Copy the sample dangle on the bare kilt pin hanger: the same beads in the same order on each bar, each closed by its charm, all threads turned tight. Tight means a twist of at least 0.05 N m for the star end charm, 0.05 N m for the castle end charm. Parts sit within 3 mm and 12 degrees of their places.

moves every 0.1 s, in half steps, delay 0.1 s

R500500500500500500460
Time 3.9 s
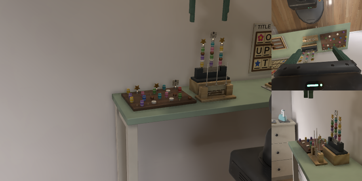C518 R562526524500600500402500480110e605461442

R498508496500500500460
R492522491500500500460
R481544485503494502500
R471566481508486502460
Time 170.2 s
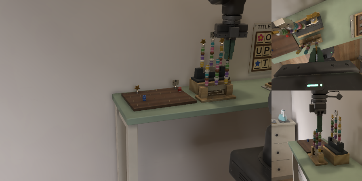C518 R586562536500600500600500503004e601462455

R501500498500598500500
R501500498500614500500
R500500500500614500500
R500500500500616500500
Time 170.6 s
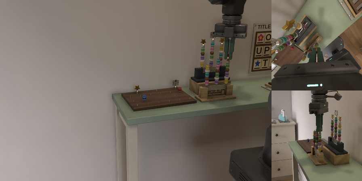C518 R586562536500600500585500447004e601462455

R500500500500616500500
R501500498500614500500
R501500498500614500500
R501500498500616500500
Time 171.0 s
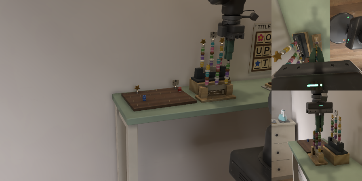C518 R586562536500600500513500401004e601462455

R501500498500616500500
R501500498500614500500
R501500498499614502500
R501500498499616502500
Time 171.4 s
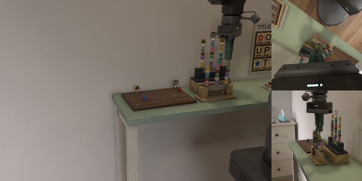C518 R586562536500600501432501427004e601462454

R501498498498616499500
R501498498498614499500
R501500498500614500500
R499500497500616500500
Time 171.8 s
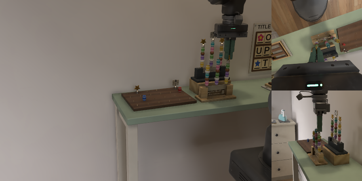C518 R587562536500600500400500506004e601462455

R498500499500616500500
R498502499500614500500
R498502499500614500500
R498502499500616500500
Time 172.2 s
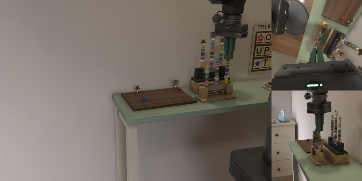C518 R587562536500600500441500581004e601462455

R498502499500616500500
R498502499500614500500
R498502499500614500500
R498502499500616500500
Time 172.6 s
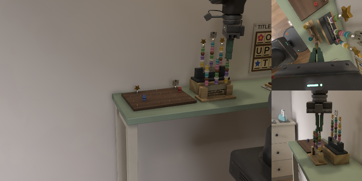C518 R587562536500600500525500597004e601462455

R498502499500608500530
R499500497500566500500
R499500497500522500500
hold
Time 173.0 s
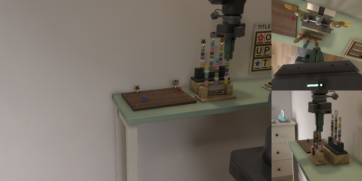C518 R586562536500600500583500555022e601462455

hold
hold
R502500501500492500500
R500500500500452500500
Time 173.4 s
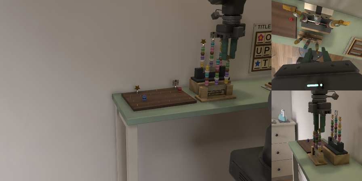C518 R586562536500600500584500555034e601462455

R500498500500408500500
R501498498500388500500
R501500498500386500500
R501500498500386500500
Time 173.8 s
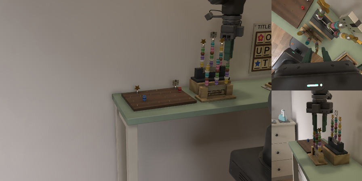C518 R586562536500600500539500592034e601462455

R501498498500384500500
R500498500500384500500
R500500500500386500500
R501500498500386500500
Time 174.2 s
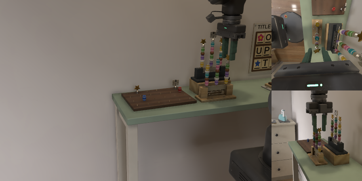C518 R586562536500600500454500589034e601462455

R501500498500384500500
R500500500500384500500
R500500500500386500500
R501498498500386500500
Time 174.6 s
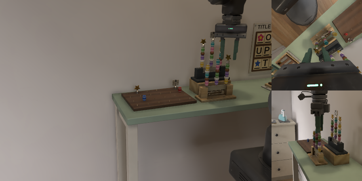C518 R586563536500600500402500521034e601462455

R501498498500384500500
R501500498500384500500
R500500500500386500500
R500500500500386500500
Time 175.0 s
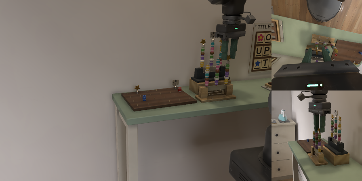C518 R587562536500600500429500430034e601462455

R500500500501386498500
R501498498501384498500
R501498498500384500500
R501500498500386500500
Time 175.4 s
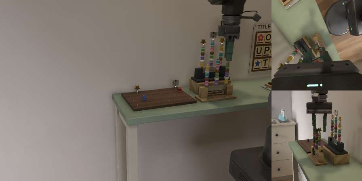C518 R586562536500600500498500400034e601462455

R500500500500386500500
R498498499500384500500
R501500498500384500500
R501500498500386500500
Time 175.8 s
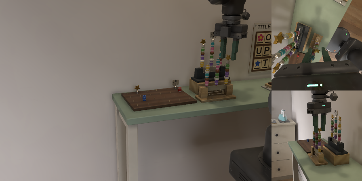C518 R586562536500600500582500443034e601462455

R501500498500394500466
R500498500500434500500
R500498500500478500500
hold
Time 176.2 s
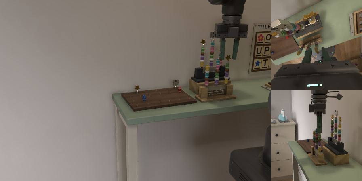C518 R586562536500600500600500501026e601462455

hold
hold
hold
hold
R501500498500548500500
